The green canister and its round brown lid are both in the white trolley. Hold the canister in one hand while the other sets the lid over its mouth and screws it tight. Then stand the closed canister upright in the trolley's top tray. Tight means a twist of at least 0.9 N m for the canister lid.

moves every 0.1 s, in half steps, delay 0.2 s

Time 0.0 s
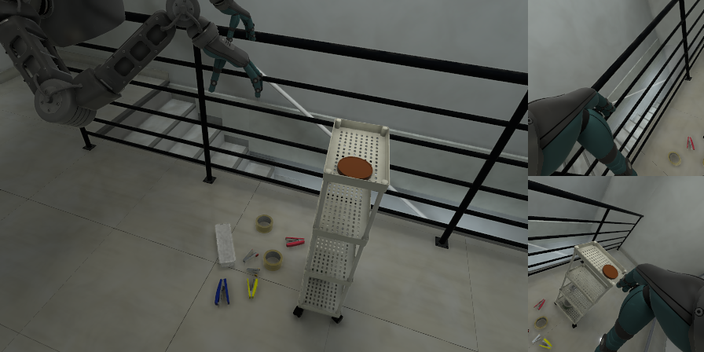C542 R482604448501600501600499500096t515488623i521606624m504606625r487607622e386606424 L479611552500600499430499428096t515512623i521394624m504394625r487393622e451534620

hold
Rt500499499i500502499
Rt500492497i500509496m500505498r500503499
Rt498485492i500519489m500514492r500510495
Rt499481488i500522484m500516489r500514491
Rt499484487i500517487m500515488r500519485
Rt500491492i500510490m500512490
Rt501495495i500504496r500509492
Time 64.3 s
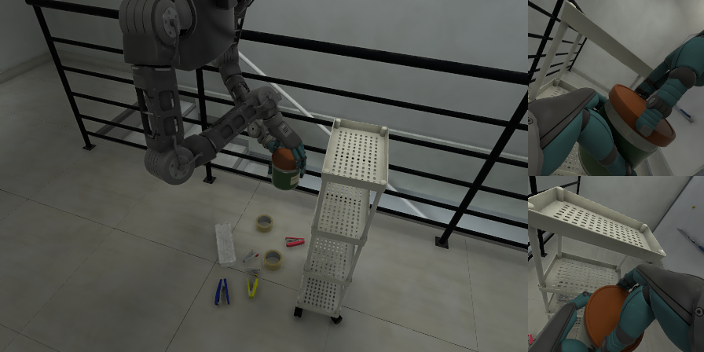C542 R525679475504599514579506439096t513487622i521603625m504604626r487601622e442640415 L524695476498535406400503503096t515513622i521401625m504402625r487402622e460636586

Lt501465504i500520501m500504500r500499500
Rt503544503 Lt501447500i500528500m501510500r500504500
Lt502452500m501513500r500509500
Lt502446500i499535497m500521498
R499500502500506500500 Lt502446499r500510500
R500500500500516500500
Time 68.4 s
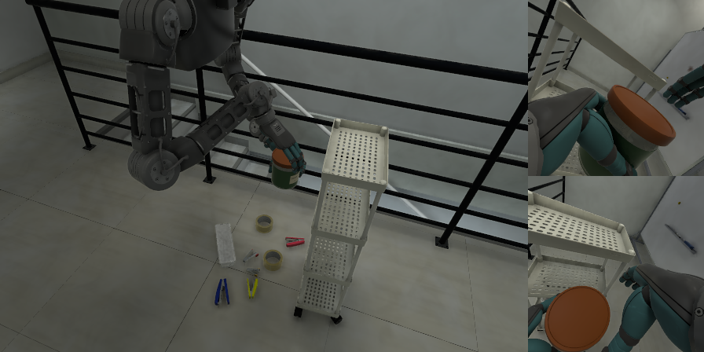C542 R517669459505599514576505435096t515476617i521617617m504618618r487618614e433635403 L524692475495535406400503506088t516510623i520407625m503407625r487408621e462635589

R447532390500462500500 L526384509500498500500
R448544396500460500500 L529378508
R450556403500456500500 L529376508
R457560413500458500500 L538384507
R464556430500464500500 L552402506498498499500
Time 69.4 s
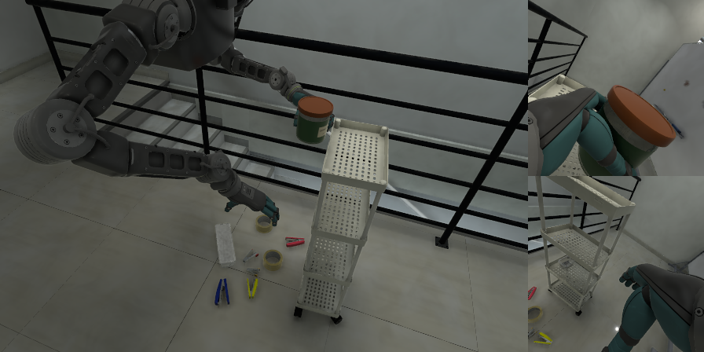C542 R495687415496599514599505490096t515476617i521617617m504618618r487618614e414585365 L544645478497535406400503505088t515510623i520407625m503407625r487408621e457634588

L616506497500494497500
L598516497501494498500
L572528497
L545540498500496500500
L523544500
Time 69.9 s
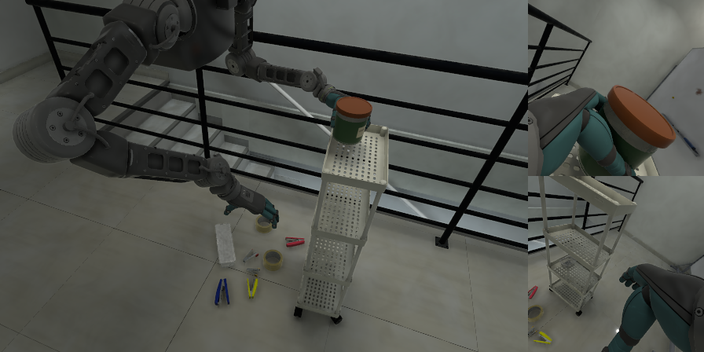C542 R495688414496599515600505492096t515476617i521617617m504618618r487618614e414585365 L573645477502535406400504500088t514510623i521407625m504407626r487408621e480640581

L507538501
L500528500
L500516500t500448500
hold
hold
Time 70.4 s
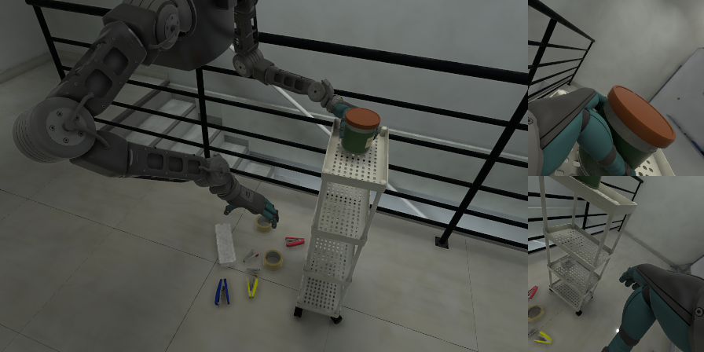C542 R494688414496599515600505492096t515476617i521617617m504618618r487618614e414585365 L579655477503534406400504498088t514510623i521407625m504407626r487408621e486640580

hold
L500502500
L501504498t501449500r501510501
L501508496501502498500
L501508496
L500510497502502501500r501508500
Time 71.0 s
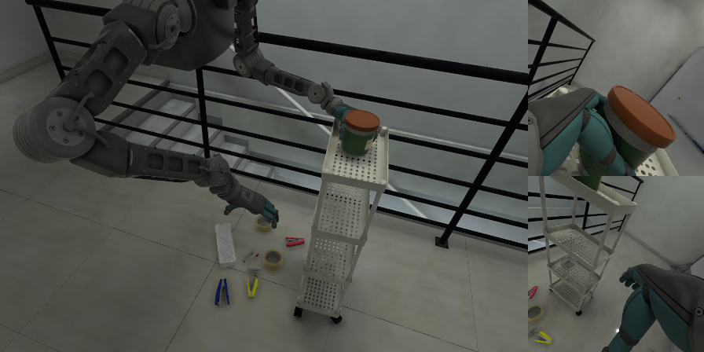C542 R494688414496599515600505492096t515476617i521617617m504618618r487618614e414585365 L580656477503535406400504498088t514510623i521407625m504407626r487408622e486640581

L500510497
L501510496500502500500
L500500500500500500500
hold
hold
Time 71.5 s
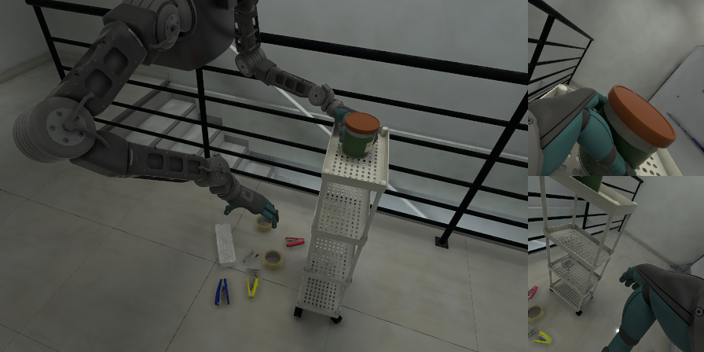C542 R494688414496599515600505492096t515476617i521617617m504618618r487618614e414585365 L580658476502535406400505500088t515510623i521407625m504407626r488408622e488640581

hold
Lt501449501i499533497
hold
Lt501452501i499531497m500517497
L500500500500502500500t500477504i499515501m500508500r500504500
Lt500500499i501500500m500500501r500499500
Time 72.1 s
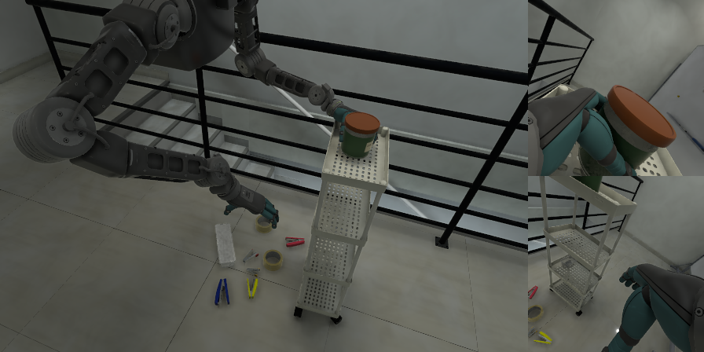C542 R494688414496599515600505492096t515476617i521617617m504618618r487618614e414585365 L580658476502535406400504499088t515510623i521407625m504407626r488408622e487640581

Lt500502499i500498500m500498500r500498500
Lt499504498i500497500m500496500r500496500
Lt500507496i500485497m500481496r500486498
Lt500516490i500478492m500479494r500480495
Lt499511494i500485494m500486495r500483495
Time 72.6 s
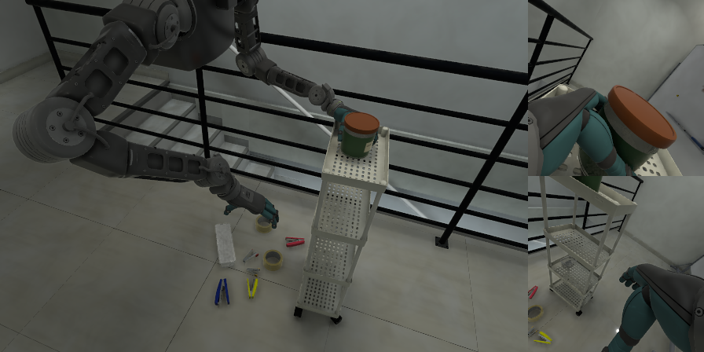C542 R494688414496599515600505492096t515476617i521617617m504618618r487618614e414585365 L579658476501535406400504500096t514515621i521402625m504403626r487404622e488640582

Lt500502499i500495497
L501496506t500494504
L500492513t502496503
L500482526t502497501
L500474538
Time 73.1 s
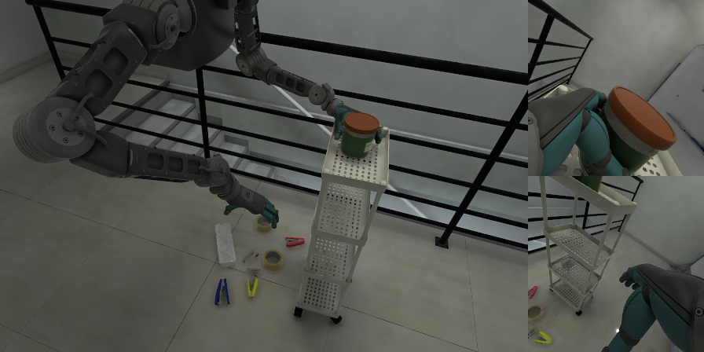C542 R494688414496599515600505492096t515476617i521617617m504618618r487618614e414585365 L580657477501535406400504500096t514523618i521386619m504385620r487384617e488640582

L498466550t499499500
L495460560t499500500
L490454566
L485452573
L481450574
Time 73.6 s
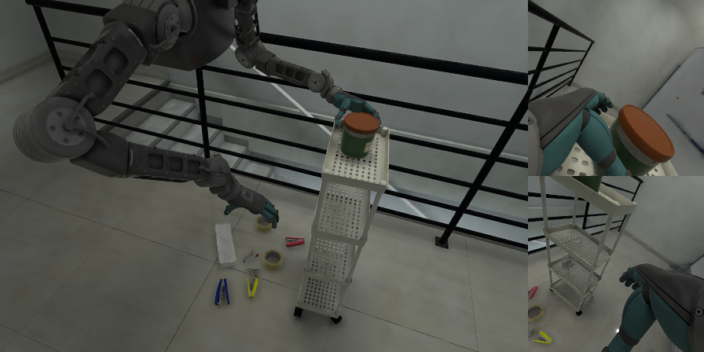C542 R494688414496599515600505492096t515476617i521617617m504618618r487618614e414585365 L579649488501536407400504500096t515521618i521386619m504385620r487384617e487636591

L479452573
L480458559
L486470540
L491484521
L497494507
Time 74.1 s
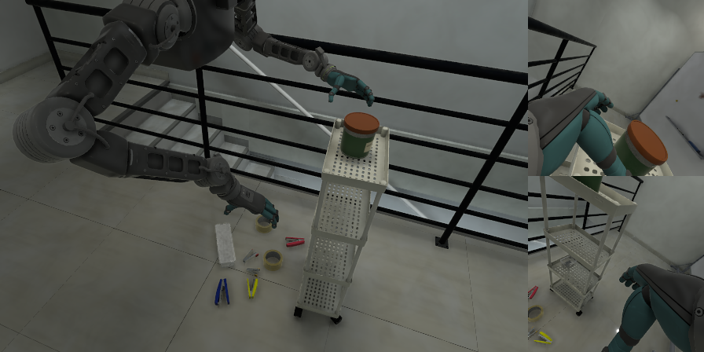C542 R494688414496599515600505492096t515476617i521617617m504618618r487618614e414585365 L574638505501536407400504501096t515521618i521386619m504385620r487384617e483625609

hold
hold
hold
hold
hold
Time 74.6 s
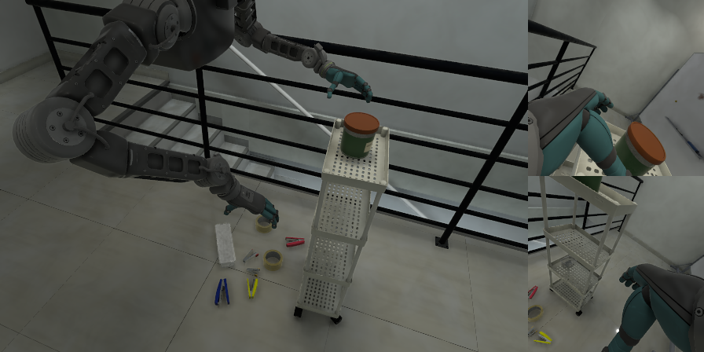C542 R494688414496599515600505492096t515476617i521617617m504618618r487618614e414585365 L573636506501535406400504501096t515521618i521386619m504385620r487384617e482622613

hold
hold
hold
hold
hold
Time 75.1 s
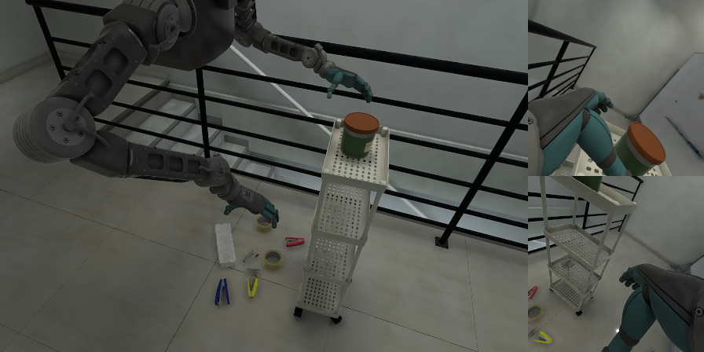C542 R494688414496599515600505492096t515476617i521617617m504618618r487618614e414585365 L573636506501535406400504501096t515521618i521386619m504385620r487384617e482622613

done
